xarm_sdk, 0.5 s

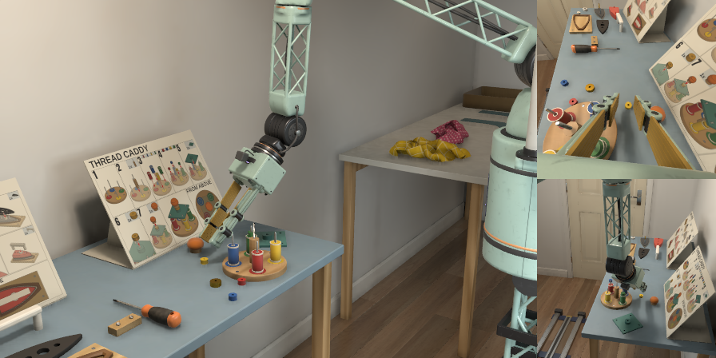R 659 561 76, 20 66 -73, 95 -30 -1, 37. Base. Camera -423 1753 713, 58 -76 -29, -80 -60 -1
arm.set_servo_cartesian([658.8, 561.5, 75.5, -179.2, -43.5, 72.0])
arm.set_gripper_position(180)
base.move(0.0, 0.0, 0.0)

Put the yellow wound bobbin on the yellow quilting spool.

arm.set_servo_cartesian([671.6, 573.0, 65.0, -179.9, -43.7, 72.0])
base.move(0.1, 0.1, 0.0)
